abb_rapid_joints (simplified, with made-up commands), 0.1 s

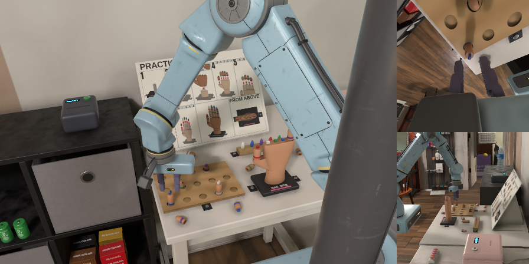R joints -29 34 11 115 -21 37 60, 429 274 69, 0 0 -100, -37 -93 0, 26. Torso joints 472. Base. Camera -216 359 608, 83 -23 -51, -28 -96 -3
MoveAbsJ [-28.7,34.5,10.5,114.7,-21.1,37.0,59.5], v10, fine, tool0;
g_MoveTo 26.5;
Set_torso [471.7];
Set_base [0.0,0.0,0.0];

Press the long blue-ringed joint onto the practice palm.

MoveAbsJ [-28.8,34.5,10.5,114.7,-21.1,36.9,59.6], v10, fine, tool0;
g_MoveTo 27.0;
Set_base [0.0,-0.1,0.0];
